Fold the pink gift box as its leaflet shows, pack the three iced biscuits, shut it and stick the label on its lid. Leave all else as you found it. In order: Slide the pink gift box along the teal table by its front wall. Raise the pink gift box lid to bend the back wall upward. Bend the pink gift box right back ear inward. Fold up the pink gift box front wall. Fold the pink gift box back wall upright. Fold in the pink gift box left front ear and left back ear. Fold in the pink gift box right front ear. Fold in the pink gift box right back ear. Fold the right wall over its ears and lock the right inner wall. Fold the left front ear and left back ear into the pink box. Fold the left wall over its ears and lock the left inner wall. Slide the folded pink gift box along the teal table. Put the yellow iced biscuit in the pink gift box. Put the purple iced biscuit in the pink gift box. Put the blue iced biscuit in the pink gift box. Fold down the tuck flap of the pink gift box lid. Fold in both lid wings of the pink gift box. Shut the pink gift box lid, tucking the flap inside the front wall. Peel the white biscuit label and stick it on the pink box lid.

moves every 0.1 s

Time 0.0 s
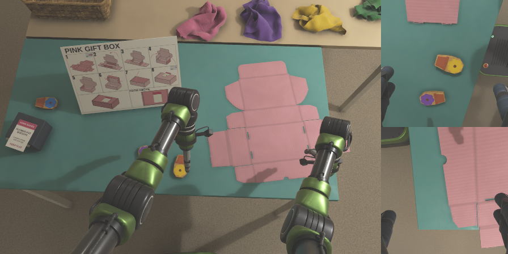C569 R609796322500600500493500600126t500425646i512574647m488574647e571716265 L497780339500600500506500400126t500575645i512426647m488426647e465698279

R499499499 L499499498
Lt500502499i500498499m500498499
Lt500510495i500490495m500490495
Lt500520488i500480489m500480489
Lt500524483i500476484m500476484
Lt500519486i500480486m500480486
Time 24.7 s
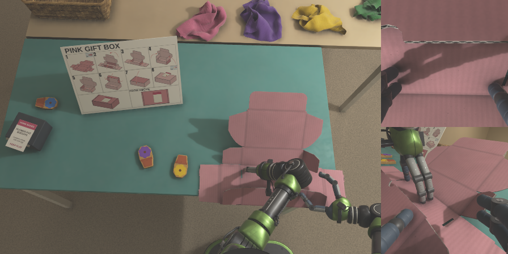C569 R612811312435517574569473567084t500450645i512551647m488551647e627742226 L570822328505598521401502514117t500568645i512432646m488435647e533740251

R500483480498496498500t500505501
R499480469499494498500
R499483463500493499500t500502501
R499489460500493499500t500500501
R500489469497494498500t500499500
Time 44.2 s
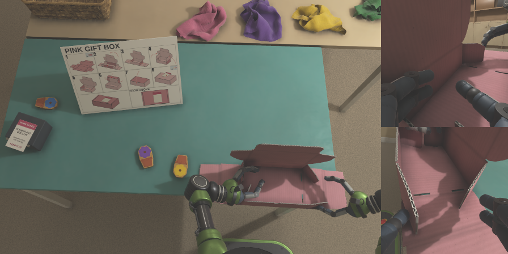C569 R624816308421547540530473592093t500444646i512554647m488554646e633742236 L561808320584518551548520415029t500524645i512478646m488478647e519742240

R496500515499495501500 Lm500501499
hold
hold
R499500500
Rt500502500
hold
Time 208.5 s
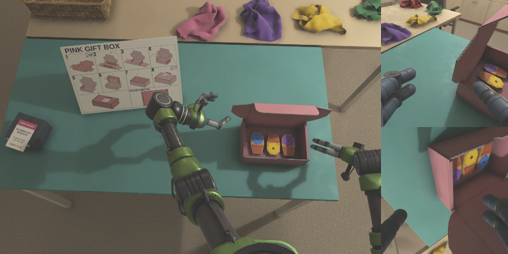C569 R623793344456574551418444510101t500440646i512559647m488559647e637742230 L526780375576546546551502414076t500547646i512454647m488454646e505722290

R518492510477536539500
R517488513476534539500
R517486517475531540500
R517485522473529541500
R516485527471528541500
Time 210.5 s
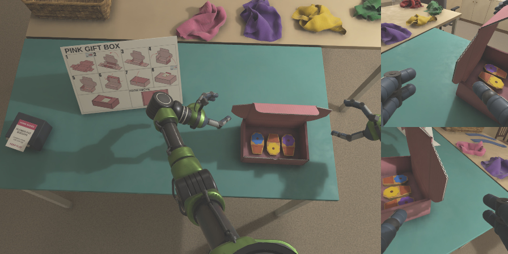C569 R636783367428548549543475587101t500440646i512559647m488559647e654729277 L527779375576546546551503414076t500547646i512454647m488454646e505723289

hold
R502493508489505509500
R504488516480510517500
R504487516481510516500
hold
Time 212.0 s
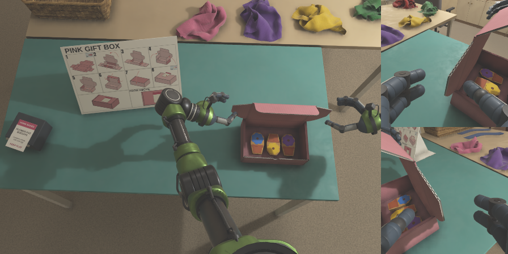C569 R628780372426546549555500584075t500453646i512546647m488544647e654726282 L536779377578546543548500412047t500532646i512468647m488468647e508721292

R476499499t500511500i500489500m500488500 L524499497t500496499i500503499m500503499
R482499499t500511500i500488500m500488500 L519499497t500486496i500511497m500510498
R487499499t500512500i500488500m500488500 L514499498t500498500i500501500m500501500
R492499500t500512500i500488500m500488500 L508499498t500488497i500510498m500509498
Rt500502500i500499500m500499500 Lt500502502i500500501m500500501
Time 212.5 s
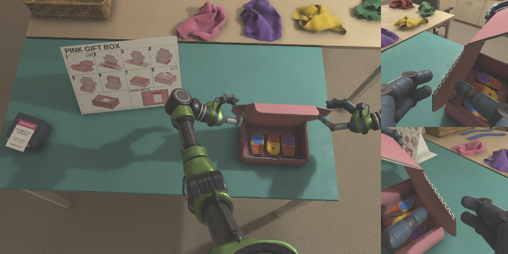C569 R622780372426546549555500584041t500470646i512529647m488527647e650728280 L543779376578546542547500412025t500520644i512478645m488478645e512724289

Rt500510497i500492498m500492498 Lt500494498i500505499m500505499
Rt500505500i500496500m500496500 Lt500505502i500498502m500498502
Rt500511497i500492498m500492498 Li500498501m500499501
Rt500519493i500485496m500485496
Rt500503500i500497500m500498500
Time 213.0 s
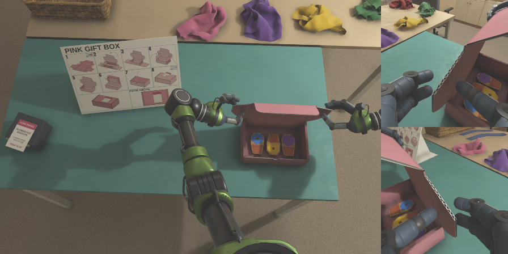C569 R621780372426546549555500584015t500485642i512518644m488516644e650728280 L543779376578545542547500412030t500524645i512477647m488477646e512724289

R501498498t500494503i500503502m500504502 L500499498
Rt500489504
Ri500504501
hold
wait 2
Rt500504500i500495500m500495500 Lt500495500i500505500m500505500
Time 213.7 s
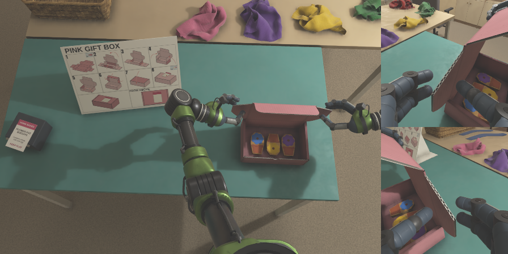C569 R622779372426546549555500584031t500476645i512523647m488523647e650728280 L543779376578545542547500412030t500524645i512477647m488477646e512724289

hold
Rt500504500i500495500m500495500 Lt500495500i500505500
Rt500504500i500495500m500495500 Lt500495500i500505500m500505500
Rt500504500i500495500m500495500 Lt500495500i500505500m500505500
Rt500504500i500495500m500495500 Lt500495500i500505500m500505500
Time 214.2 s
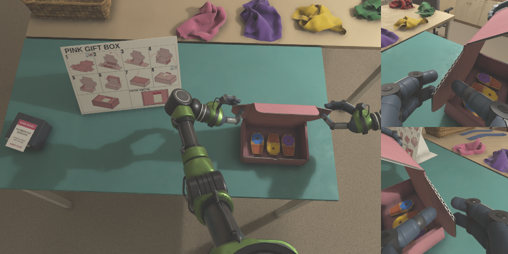C569 R622779372426546549555500584018t500481645i512516647m488516647e650728280 L543779376578545542547500412016t500517645i512483647m488484647e512724289

Rt500504500i500495500m500495500 Lt500495500i500505500m500505500
Rt500504500i500495500m500495500 Lt500495500i500505500m500505500
Rt500504500i500495500m500494500 Lt500495500i500505500m500505500
Rt500504500i500495500m500494500 Lt500495500i500505500m500502500
Rt500504500i500495500m500500499 Lt500500499i500505500m500500499
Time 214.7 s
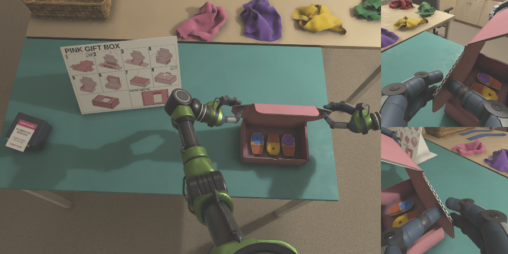C569 R622779372426546549555500584006t500487645i512509647m488510647e650728280 L543779376578545542547500412005t500511646i512490647m488488647e512724289

Rt500502500i500495500m500501499 Lt500501499i500505500m500500499
Rt500507497i500495498m500492497 Lt500494498i500503499m500506498
Rt500513493i500491495m500484494 Lt500486494i500507496m500512496
Rt500519489i500487492m500480491 Lt500479490i500512493m500517493
Rt500518490m500482492 Lt500479489i500514492m500518492
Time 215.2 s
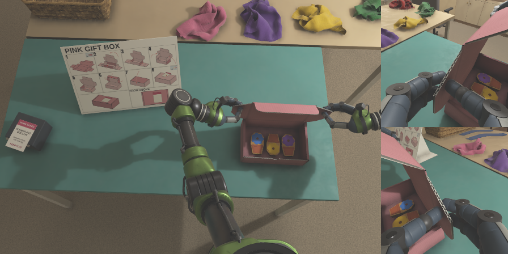C569 R621779372426546549555500584000t500490644i512504645m488508646e650728280 L543779376579545542547500412000t500508645i512494646m488490646e512724289

R500499496499503499500i500488494 L500498496499497501500t500481490
R499499492498509497500t500517492 L500498492498491503500
R497499486496517494500 L502498486496483506500
R493498480493526492500 L505498480493474509500
R487498476490533491500 L510498475491467511500
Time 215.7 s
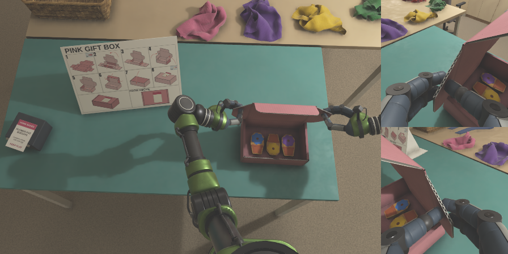C569 R621780370437552558567500574000t500491644i512504645m488509647e646735267 L543779373568552552561500420000t500508644i512495645m488489647e516732276

R481498476488540492500m500481491 L516498474489460510500
R476498478489546494500 L522498476491454507500
R472499482493553497500 L527499480494447503500
R471500487497555499500 L529499484497445501500
R472500492500551500500 L527500488500449499500
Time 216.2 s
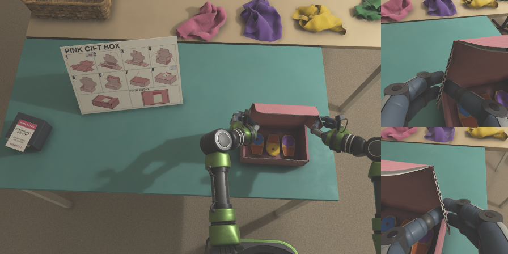C569 R613780362490566575599498514000t500492643i512505645m488508647e637742236 L550779365517565574597501477000t500506643i512493645m488490647e526742242

R476499497502541501500 L524499493501459499500
R482498500502527502500 L517498498502474498500
R489499498502514502500 L511499497501486499500
R494503491t500515492i500485493 L505503490t500484492i500517493
R497508482503499500500 L502508481503501500500
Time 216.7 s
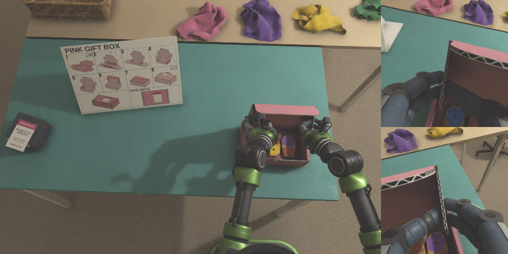C569 R607780361519564574597500475000t500492644i512506646m488507647e637742231 L556779364487564575599500516000t500506644i512492646m488491646e526742234

R497515474510492498500 L500515473510509501500
R498520471516486497500 L498521471516514501500
R500523473518483497500 L497523474519516501500
R502522478518483498500m500485492 L496523479518516500500
R502522482518484498500 L496522483518516499500
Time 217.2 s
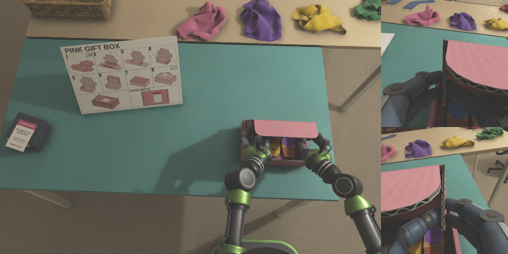C569 R607786351507547588600500492000t500491644i512507646m488505646e640741219 L555786353501547588600500499000t500506644i512491646m488493646e524741222

R502525484518483499500 L496525484518517498500
R502527485520482500500 L496528485520518497500
R503528487519483502500 L496528487519517497500i500519491m500513493
R502526489518485503500 L497527490517515496500
R501521493513490502500 L498522493512511497500
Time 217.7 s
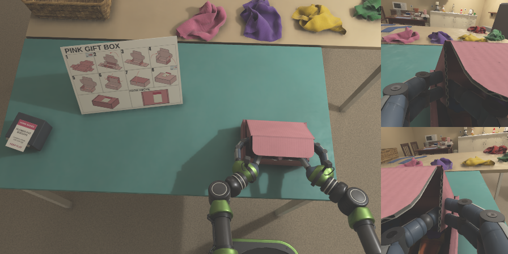C569 R608796345485521597599500515000t500491644i512507645m488505646e637741219 L554796347524520595597500476000t500507645i512492646m488493646e527741224

R500516495508494501500 L500517495507507498500
R500510497 L501511497t500482490i500517493
hold
hold
R498501499499499500500
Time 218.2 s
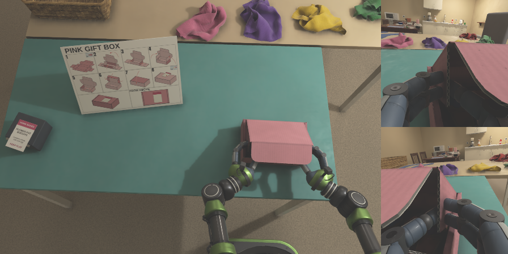C569 R608800344480513597598500520000t500490644i512506645m488505646e637741223 L553800346529513595596500471000t500507645i512492645m488493646e527742229

hold
Lt500484492i500514495m500511495
Lt500493497i500506498m500505498
Lt500501500i500499500m500499500
Lt500502500i500498500m500498500
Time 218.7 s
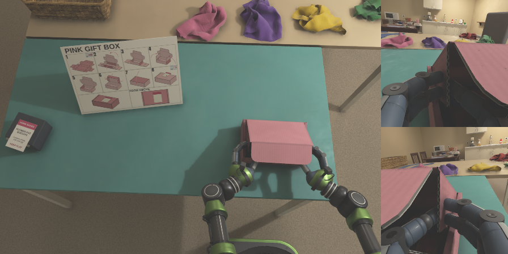C569 R608800344480513597598500520000t500490644i512506645m488505646e637741223 L553800346529513595596500470000t500508645i512491645m488492646e527742229

Lt500503500i500498500m500497500
Lt500504500i500497500m500496500
Rt500518491i500486494m500486493 Lt500511500i500490500m500489500
Lt500518500i500480500m500479500
Lt500516500i500478500m500478499
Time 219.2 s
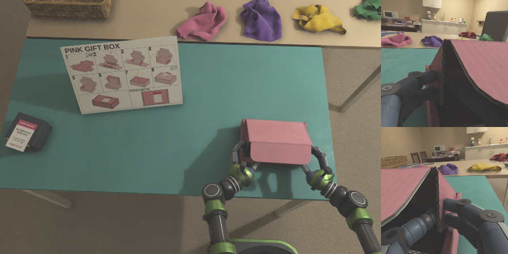C569 R608800344480514597598500520000t500490644i512505645m488505646e637741223 L554800346530514594595500470022t500519645i512480646m488481646e527742229

Li500486500m500485499
Li500498500m500497500
Li500504500m500503501
hold
hold
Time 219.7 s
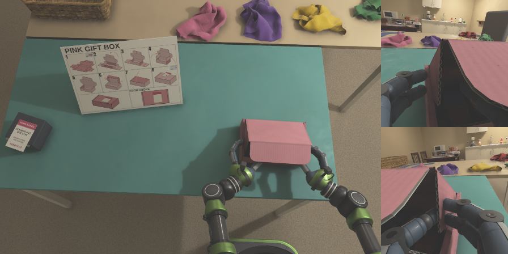C569 R608800344480514597598500520000t500490644i512505645m488505646e637741223 L554800346530514594595500470042t500529645i512470646m488470646e527742229

Ri500488495 L500499498m500502500
L497495491498508506500m500501500
L494491481495517514500
L490486472492524524500
L489484467491525532500
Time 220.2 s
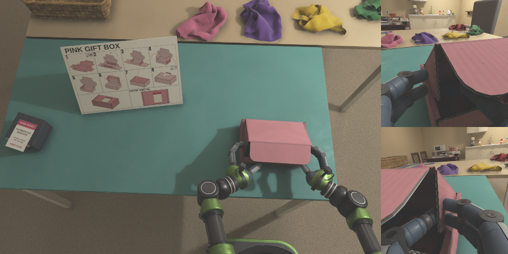C569 R608800344480514597598500520000t500490644i512505645m488505646e637741223 L553798341542523588589511455041t500529645i512471646m488471647e528741226

L490479466492524537500
L493475466493522538500
L501470470496519538500
L511466476499517537500
L524463486502515536500
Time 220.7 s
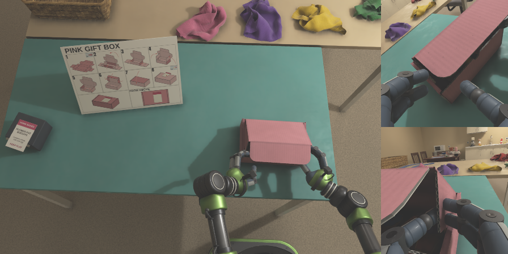C569 R608800344480514597598500520000t500490644i512505645m488505646e637741223 L552788328545555570554546429041t500529645i512471646m488471647e529740216

L537462496504514536500
L550466506507514536500
L562473514509515536500
L571487519510515535500
L576500522510514534500
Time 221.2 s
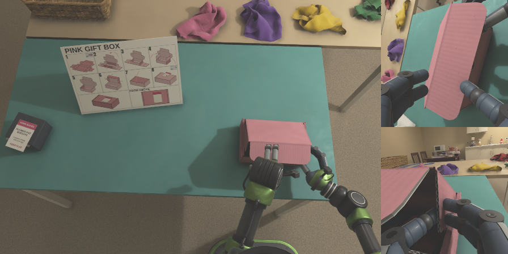C569 R608800344480514597598500520000t500490644i512505645m488505646e637741223 L572776330525568568507569428041t500529645i512471646m488471647e522741227

L559511517508510525500
L534516511
L511516504
Rt500519490i500489496 L501512502
L499507500500501500500
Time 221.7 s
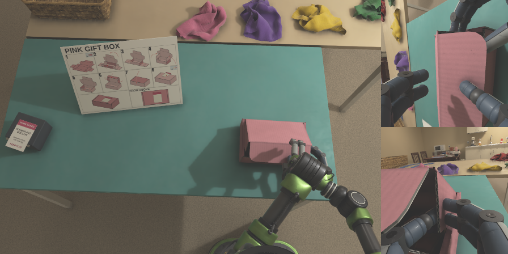C569 R608800343480514597598500520000t500490644i512505645m488505646e637741223 L587781335516568571485573434041t500529645i512471646m488471647e529742240

L499504500
R500500500 Lt500502501
hold
hold
Lt500502501
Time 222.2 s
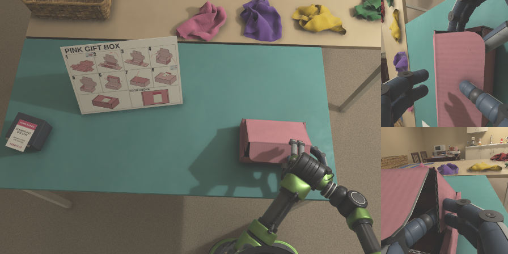C569 R608800344480514597598500520000t500490644i512505645m488505646e637741223 L587782336516568571484573434040t500528645i512471646m488471647e529742240

Rt500512495i500493498m500491496 Lt500503500
Rt500502499i500499499m500498499
Rt500499500i500501500m500501500 Lt500503500
Rt500498500i500502500m500503500
Rt500497499i500504500m500504499
Rt500494500i500508501m500509500
Rt500484500i500518501m500517500
